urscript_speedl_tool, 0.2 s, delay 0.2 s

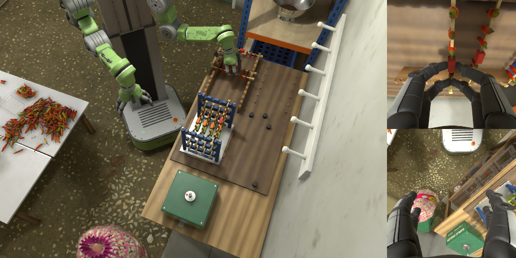R -268 1118 689, 0 100 0, 92 0 38, 126, tips 18 -74 147, 18 74 147, -18 74 147, -18 -74 147. L 217 1258 991, 30 95 -11, 37 -1 93, 9, tips 18 12 146, 18 -13 146, -18 -6 143, -18 6 143. Base. Camera 1373, -1 89 46, 100 1 0

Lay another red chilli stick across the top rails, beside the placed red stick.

speedl(in_tool([0.000, 0.000, 0.000, 0.00, 0.00, 0.00]), a=5) # right
rq_move(0) # right
set_thumb([0.000, 0.000, 0.000]) # right
set_index([0.000, 0.000, 0.000]) # right
set_middle([0.000, 0.000, 0.000]) # right
set_ring([0.000, 0.000, 0.000]) # right
speedl(in_tool([-0.053, -0.038, -0.145, 0.16, 0.00, 0.47]), a=5) # left
rq_move(255) # left
set_thumb([0.000, 0.000, 0.000]) # left
set_index([0.000, 0.000, 0.000]) # left
set_middle([0.000, 0.000, 0.000]) # left
set_ring([0.000, 0.000, 0.000]) # left
set_base([0.000, 0.000, 0.00])
